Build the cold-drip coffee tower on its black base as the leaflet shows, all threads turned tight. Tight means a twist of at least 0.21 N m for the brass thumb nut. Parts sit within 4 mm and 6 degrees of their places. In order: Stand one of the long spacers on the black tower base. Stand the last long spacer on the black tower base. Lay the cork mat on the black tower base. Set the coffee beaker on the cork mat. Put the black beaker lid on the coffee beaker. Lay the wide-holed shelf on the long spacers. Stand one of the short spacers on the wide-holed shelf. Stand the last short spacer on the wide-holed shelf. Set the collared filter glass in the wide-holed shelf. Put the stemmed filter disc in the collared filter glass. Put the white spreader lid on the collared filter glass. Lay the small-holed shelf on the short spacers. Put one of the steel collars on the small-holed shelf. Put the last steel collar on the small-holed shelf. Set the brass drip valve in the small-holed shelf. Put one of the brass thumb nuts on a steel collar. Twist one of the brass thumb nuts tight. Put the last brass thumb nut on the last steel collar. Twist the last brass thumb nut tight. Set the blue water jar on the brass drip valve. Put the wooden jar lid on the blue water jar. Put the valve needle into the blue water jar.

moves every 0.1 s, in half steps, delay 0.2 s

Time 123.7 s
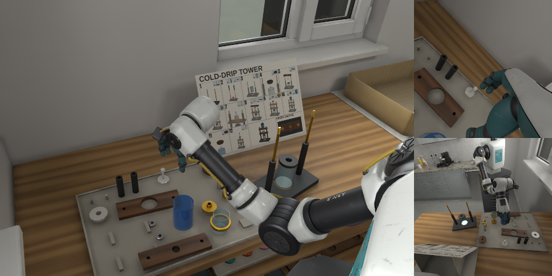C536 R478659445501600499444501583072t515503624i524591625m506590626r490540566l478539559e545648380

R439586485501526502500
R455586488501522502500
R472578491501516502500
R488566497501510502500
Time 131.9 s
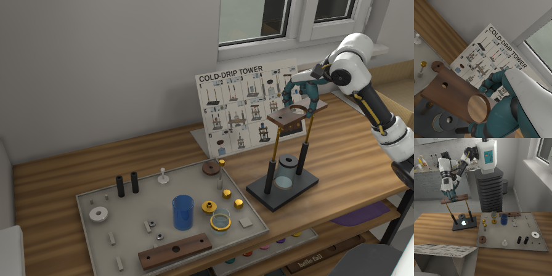C536 R566626467500600500438500578054t514512624i524581625m506581625r490543556l478542551e630631414

hold
hold
R499498498
R499502498
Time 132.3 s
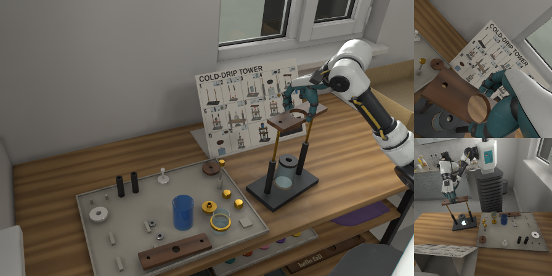C536 R567629467501600501438500579054t514512624i524581625m506581625r490543556l478542551e631633412

R499506498
R499506498499500498500
R498506496
R498506496
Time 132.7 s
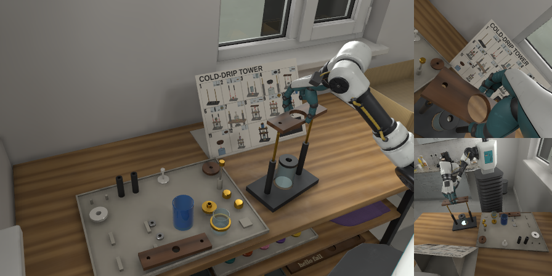C536 R567630467501600501438500579054t514512624i524581625m506581625r490543556l478542551e631633412

R498508496
R499508498
R501508497
hold
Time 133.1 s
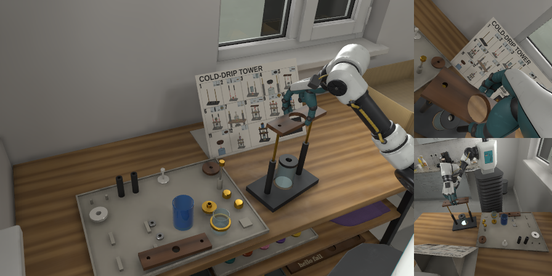C536 R567632467501600500438501579054t514512624i524581625m506581625r490543556l478542551e631634411

hold
hold
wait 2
R496496497
hold
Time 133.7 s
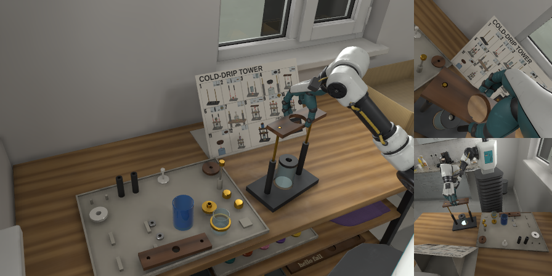C536 R567633467501600500438501579054t514512624i524581625m506581625r490543556l478542551e632634410

hold
hold
R499506498
R499516498
R498522496
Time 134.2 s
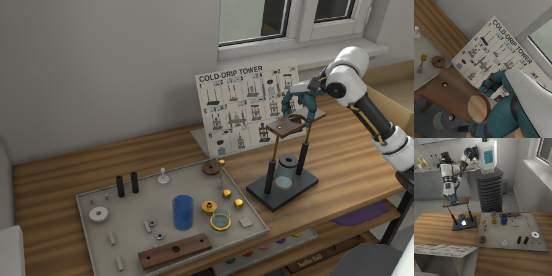C536 R567633467501600500438501579054t514512624i524581625m506581625r490543556l478542551e631635410

R498520496503498501500
R498522496
R501522497
R499522498
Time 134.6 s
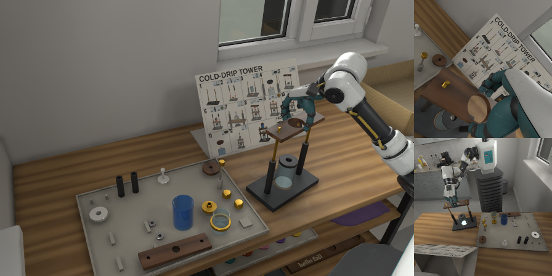C536 R567637467501600500438500578054t514512624i524581625m506581625r490543556l478542551e632636408

R499520498
R498522496
R498520496
R498512496
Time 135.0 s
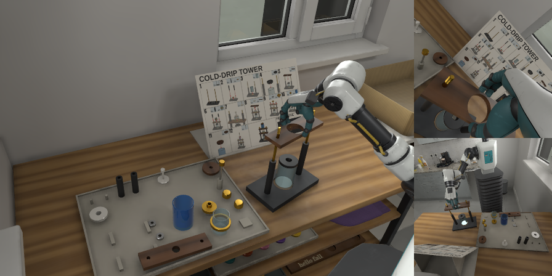C536 R567642468501600501438500578054t514512624i524581625m506581625r490543556l478542551e634638406

hold
R499498498
hold
hold
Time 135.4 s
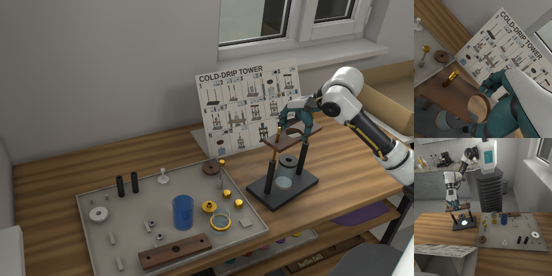C536 R567646467501600501438500578054t514512624i524581625m506581625r490543556l478542551e634639405

R499504498
R499512498
R499520498497502499500
R499520498
R498518496
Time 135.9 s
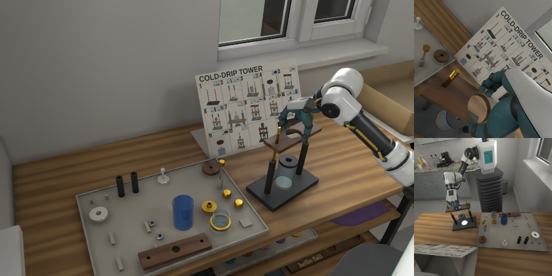C536 R567647467501600501438500578054t514512624i524581625m506581625r490543556l478542551e635640404

R498518496
R499520498
R499520498
R499518498
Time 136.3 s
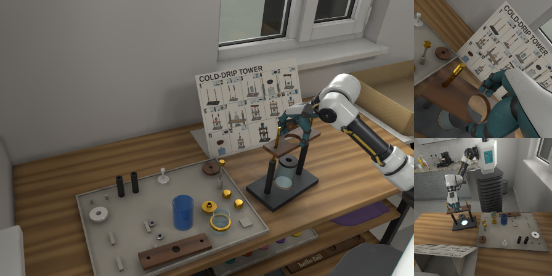C536 R567651467501600500438501579054t514512624i524581625m506581625r490543556l478542551e634642402

R500518496
R500520496
R498520496
R499514498
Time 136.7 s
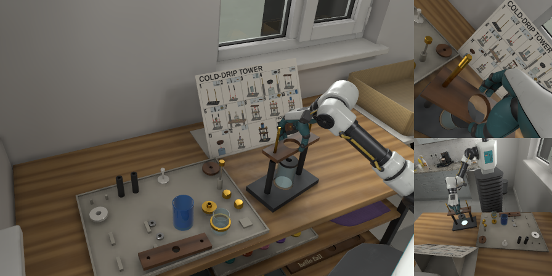C536 R567656467501600500438501579054t514512624i524581625m506581625r490543556l478542551e634643400

R499508498
R499502498t503527495m500487498
hold
hold
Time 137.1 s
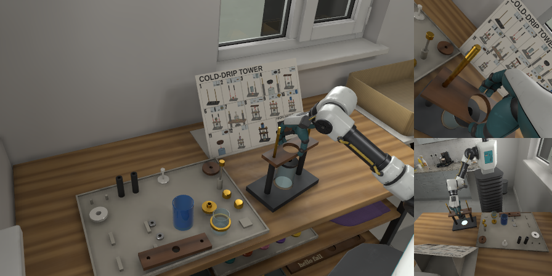C536 R567659467501600500438501579054t514512624i524581625m506581625r490543556l478542551e634645398

hold
Rt501514499i499493500m500493499
Rt499500500i500499500m500499500
R499494498t500498500i500502500m500502500
R499492498t500496500i500504500m500504500
R499482498t501492500i500510500m500510500r500499502l500499501
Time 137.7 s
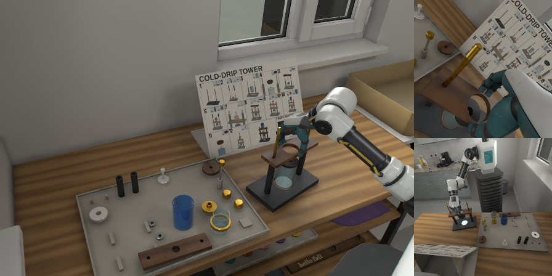C536 R567660467501600500438501579056t515511625i524582625m506582626r490543556l478542551e634645398

R499468498i500507500m500508500r500500504l501498505
R499448498t500496500m500504500r500499504l500499503
R499430498l501498503
R498414496t500501500r500497504l501498503
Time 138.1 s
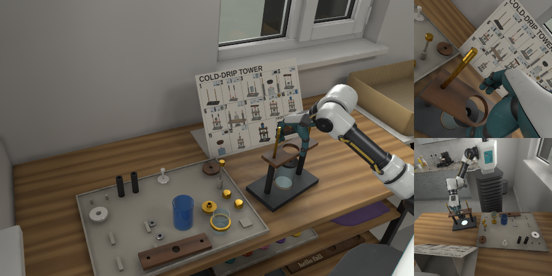C536 R567657467501600500438501579072t515503625i524590626m506590626r490542558l478541553e634644399

R498402496r500498504
R498402496r500499505
R499408498r500500502l500500501
R499422498501498502500r500500502l500500501
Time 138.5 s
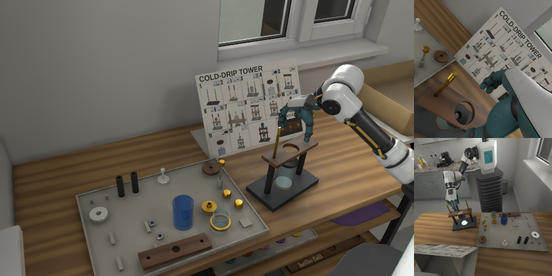C536 R567642467501600500438501579073t515503625i524590625m506591626r490540563l479538557e634638406

R499438498
R499462498l500501501
hold
hold
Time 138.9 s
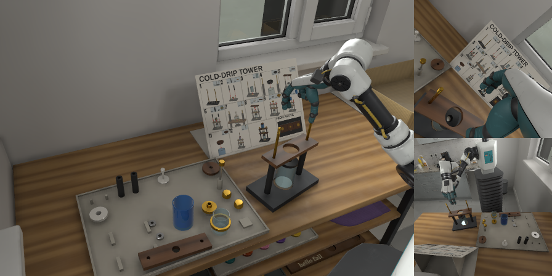C536 R567627467500600500438500578072t515503625i524590625m506591626r490540566l479538559e631631413

hold
hold
B500500501
B503504509
B507511523
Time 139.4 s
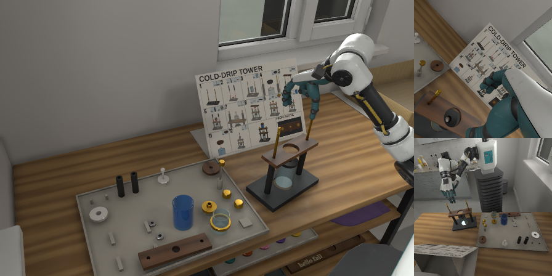C536 R567625467500600500438500578072t515503625i524590625m506591626r490540566l478539559e631631414

R492496497500500500500 B512518539
B516524552
R488498499 B519529563
B520532568
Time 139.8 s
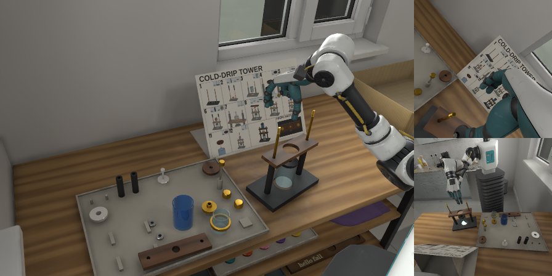C536 R549625464500600500431500573072t515503625i524590625m506591626r490540566l478539559e619631416

B521532569
B520531566
B517527558
B513521547
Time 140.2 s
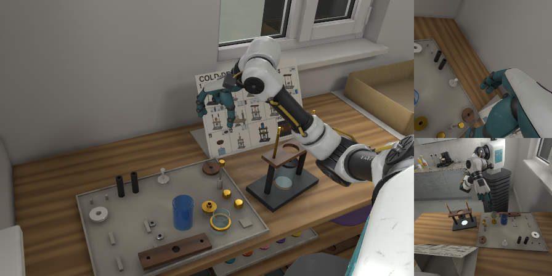C536 R503625450500600500418500557072t515503625i524590625m506591626r490540566l478539559e584631417

B509514532
B505507515
hold
hold
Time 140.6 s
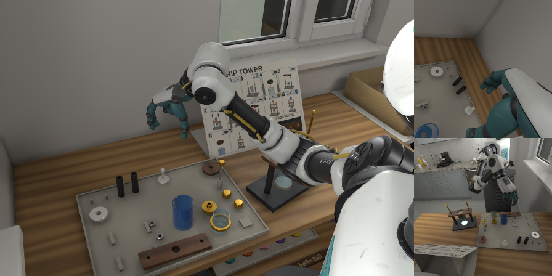C536 R478625437500600500412500547072t515503625i524590625m506591626r490540566l478539559e560630414

hold
hold
hold
hold
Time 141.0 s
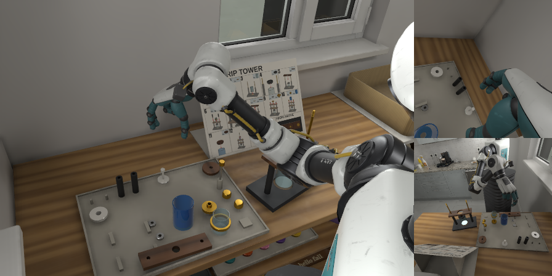C536 R479626438500600500412500547072t515503625i524590625m506591626r490540566l478539559e559630414

hold
hold
hold
hold
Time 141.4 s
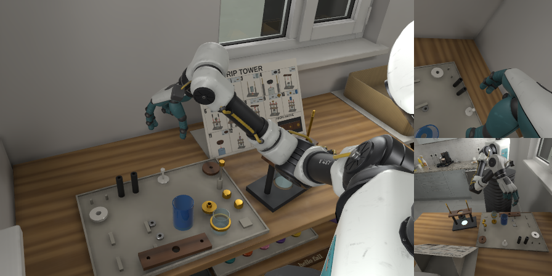C536 R478625437500600500412500547072t515503625i524590625m506591626r490540566l478539559e558630414

R486512504t500503500i500497500m500497500
R471532514t500511500i500488500m500488500
R454554524t500511500i500488500
R444564531t500511500i500488500m500488500
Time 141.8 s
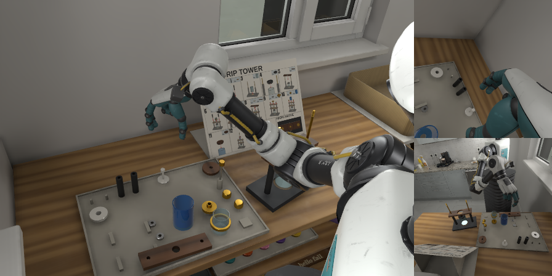C536 R477626438500600500412500547071t515504625i524590625m506590626r490540566l478539559e557631413

R438574536t500510500i500495500m500494500
R438578538t500508500i500495500m500494500
R438580538t500503500i500496500m500496500
R438580538503502501500i500499500m500498500
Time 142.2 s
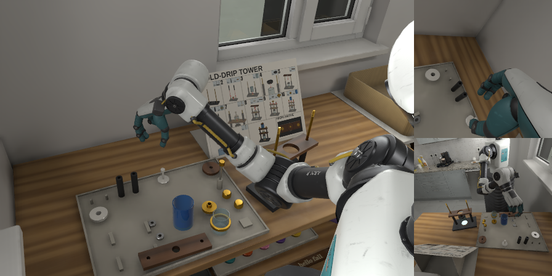C536 R466641445500600499412501547041t515519625i524575625m506575626r490540566l478539559e546638404

R439582536t500505499i500496500m500496499r500500499
R445584533t500500499i500499500m500499500r500501500
R458584524t500501500
R475578517m500501500
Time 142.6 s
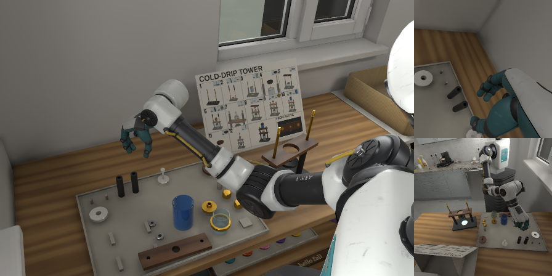C536 R454657452500600499412501547033t515523624i524571626m506571625r490540566l478539559e535639398

R487566506
R498548501
R501526497
hold
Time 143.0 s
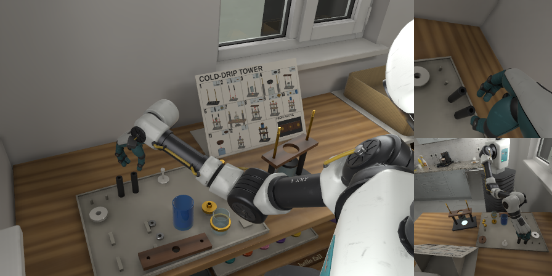C536 R448672456500600500412500547034t515522624i524571626m506571625r490541566l478539559e530639394

hold
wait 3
R504494498
hold
hold
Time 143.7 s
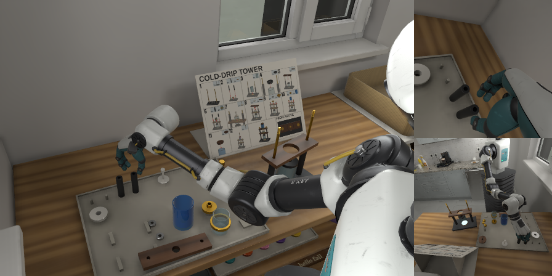C536 R449675456500600500412500548034t515523624i524571626m506571625r490541566l478539559e530640394

hold
R501510497
R499524498
R500536496
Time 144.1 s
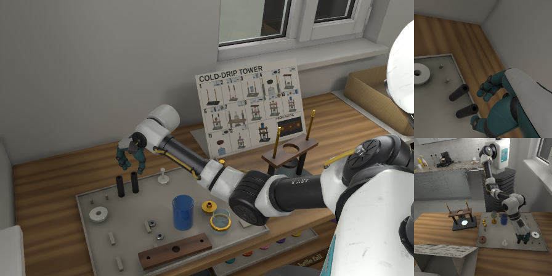C536 R449675456500600500412500548034t515523624i524571626m506571625r490541566l478539559e530640394

R501534497
R501528497
R501518497
R501508497
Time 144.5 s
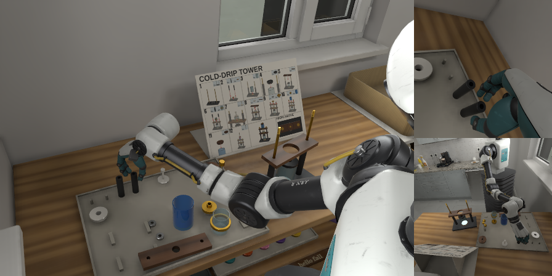C536 R449682456500600500412500548034t515523624i524571626m506571625r490541566l478539559e530641393

hold
R501496497
Rt500506500i500494500m500494500
Rt500512500i500487500m500488500
Rt500512500i500487500m500488500
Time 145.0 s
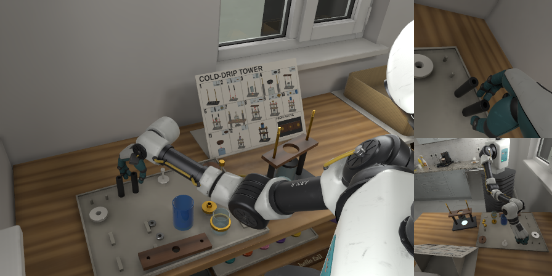C536 R449684456500600500412500548034t515523624i524571626m506571625r490541566l478539559e530641392

Rt500504499i499498499m500498499r500500499
Rt500507497i499498498m500497498r500500498l501500498
Rt501512496i499496498m500495497r500500497
Rt501510497r500500497l501501497
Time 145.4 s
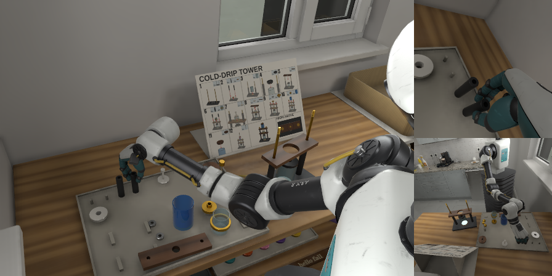C536 R449684456500600500412500548014t515532625i524560626m506561626r490541566l478539559e530641392

Ri499495499r500500497
Rr500500497l500500498
Rr500500497l500500498
Rr500500497l500500498
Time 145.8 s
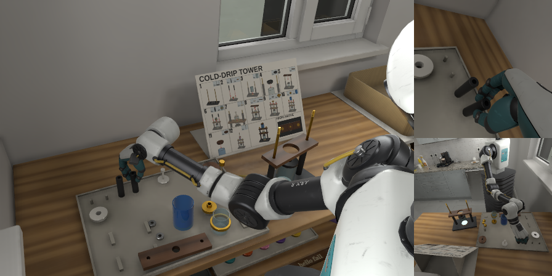C536 R449684456500600500412500548012t515534624i524561625m507561625r490541563l479540556e530641392

hold
R501486497r500501497l500501498
R501466497
R504438498
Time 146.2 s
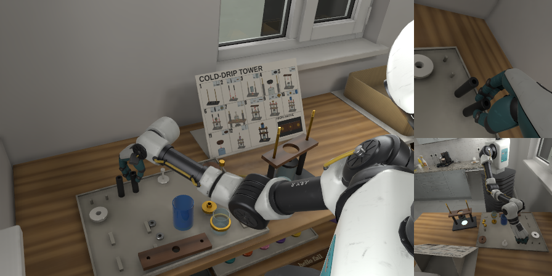C536 R449684456500600500412500548012t515534624i523561625m507561625r490540560l479540554e530641392

R510412498r500501499l500501498
R520394495
R534386493
R548388490t500509498r499501499
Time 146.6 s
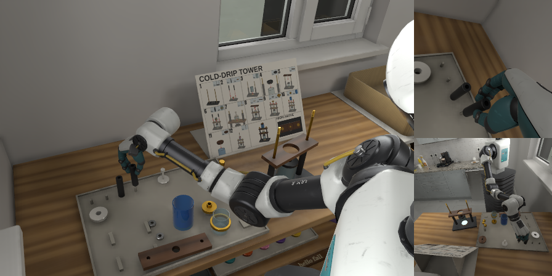C536 R449674456500600501412500548012t515534624i523560625m507561625r490542557l478541552e531640394

R559388490
R564390490499498498500
R566390491
R566392489
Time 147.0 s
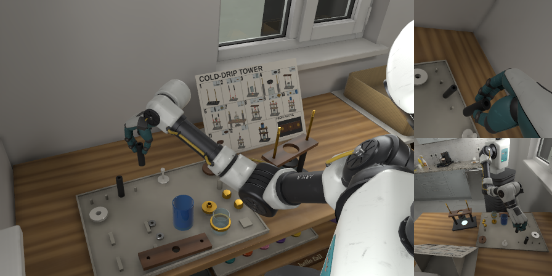C536 R457653455499600501412499548012t515533624i523560625m507561625r490543556l478542551e538638400

R566392489
R564394490
R562398490497498499500
R555408489
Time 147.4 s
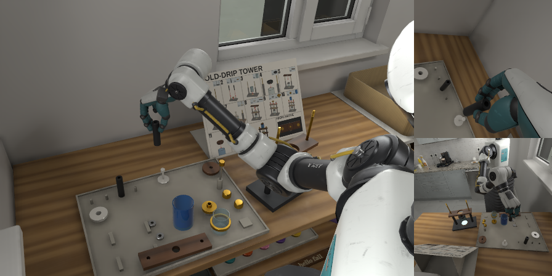C536 R470633453500600501412499547012t515533624i523560625m507561625r490543556l478542550e548632411

R545424492
R530448493
R514472496
R503490496
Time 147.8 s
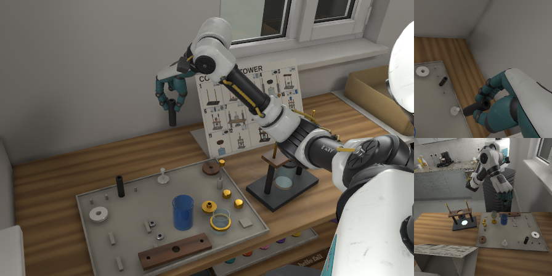C536 R481616452500600500411500546012t515533624i523560625m507561625r490543556l478542550e560619421

hold
hold
hold
B500500499
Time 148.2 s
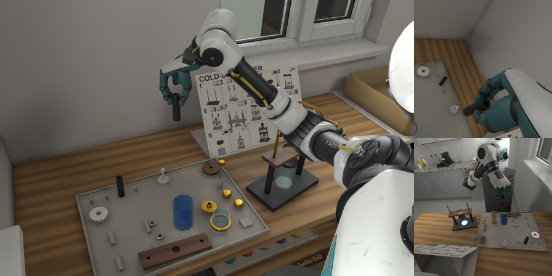C536 R482613451500600500411500546012t515533624i523560625m507561625r490543556l478542550e562616422

B497496492
B493490480
B487484466
B482478452
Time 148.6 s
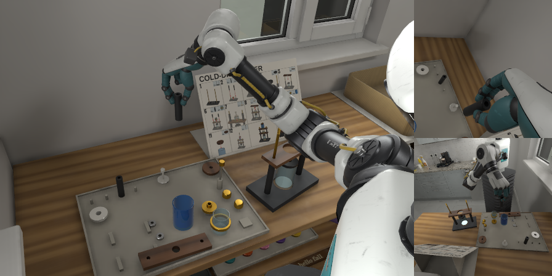C536 R485613453501600500412501548012t515533624i523560625m507561625r490543556l478542550e564616423

Rt502509497i500496499 B478473442
B476470437
B475469434
B476470435
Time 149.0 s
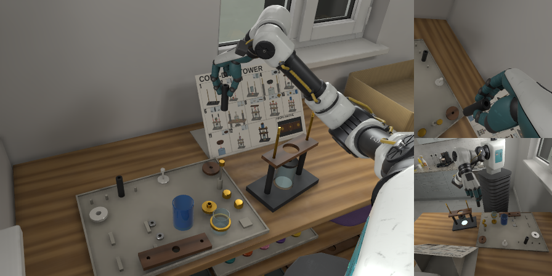C536 R514613466500600500419500558012t515534624i524560625m507561625r490543556l478542550e591615426

B478473440
B480476448
B485481460
B490487473
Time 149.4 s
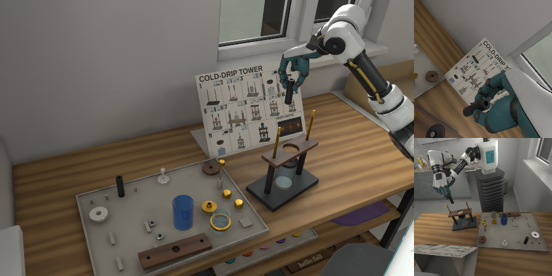C536 R565613478500600500433500574012t516534624i524560625m507561625r490543556l478542550e626616424

B496494488
hold
hold
hold
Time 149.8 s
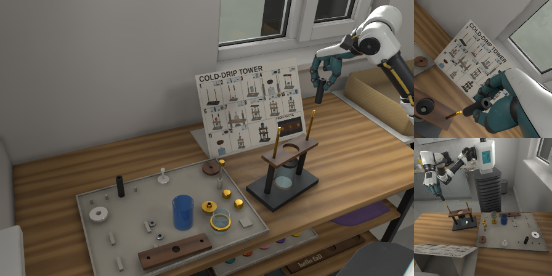C536 R583612479500600500438500578012t516534624i524560625m507561625r490543556l478542550e642617421

hold
hold
hold
hold
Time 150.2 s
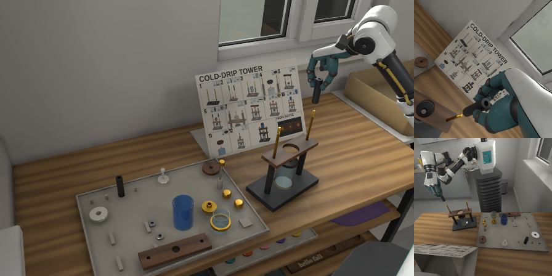C536 R581613480500600500438501578012t516534624i524560625m507561625r490543556l478542550e642616421

hold
hold
hold
R504508494504500503500
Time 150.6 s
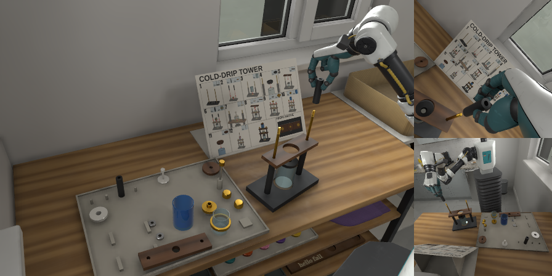C536 R581613480500600500438500578012t516534624i524560625m507561625r490543556l478542550e642616421

R504518489505500506500
R503522488
R500516491502500504500
R497510495
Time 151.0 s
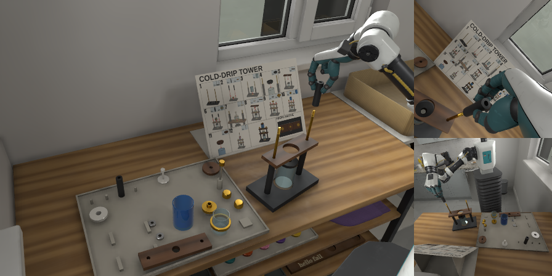C536 R582615479498600502438497578012t516534624i524560625m507561625r490543556l478542550e649614419

hold
hold
R497496499
hold
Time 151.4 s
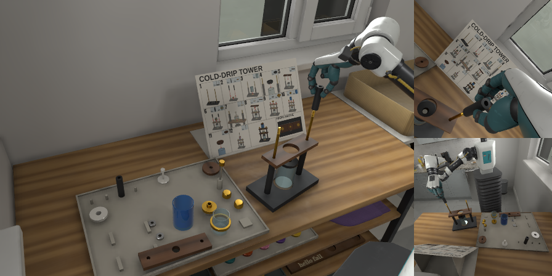C536 R582618478497600502438497578012t516534624i524560625m507561625r490543556l478542550e655612418

hold
R499498498
R500502500
R500506500
R498508501
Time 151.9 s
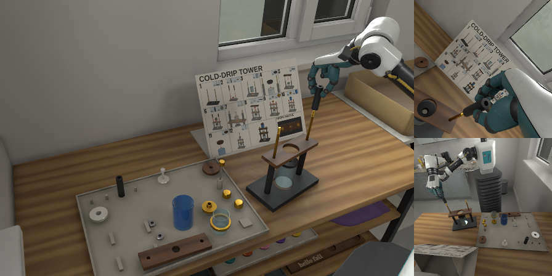C536 R582618478497600502438497578012t516534624i524560625m507561625r490543556l478542550e654612418

R497508499
R497508499
R498508496
R498508496
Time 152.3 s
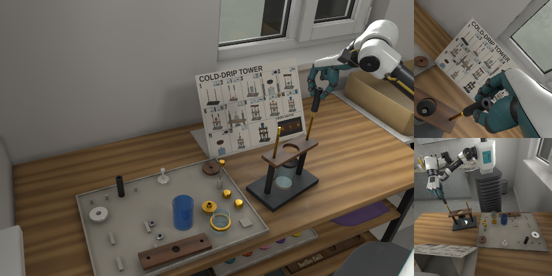C536 R582620479497600502438497578012t516534624i524560625m507561625r490543556l478542550e655612417

R498504496
hold
R497498499
hold
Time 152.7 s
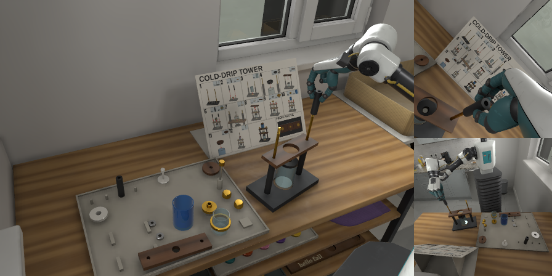C536 R582622479497600502438497578012t516534624i524560625m507561625r490543556l478542550e657611416

hold
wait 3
R496498497
hold
hold
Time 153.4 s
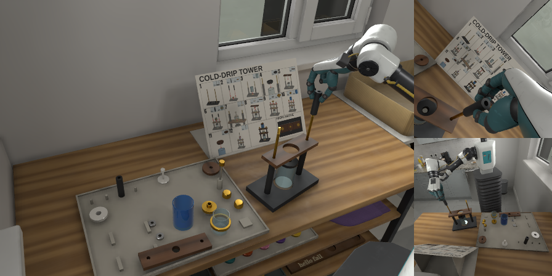C536 R582622479497600502438497578012t516534624i524560625m507561625r490543556l478542550e656612416

hold
R497514499
R497536499
R497564499
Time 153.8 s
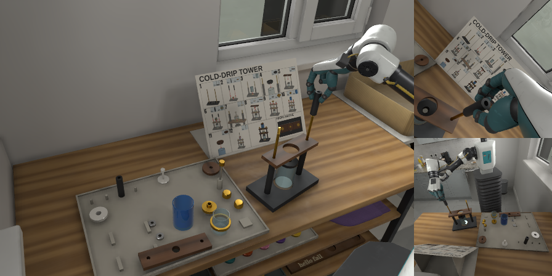C536 R582622479497600502438497578012t516534624i524560625m507561625r490543556l478542550e656612416

R499578498
R498580496
R498572496
R496554497503500501500
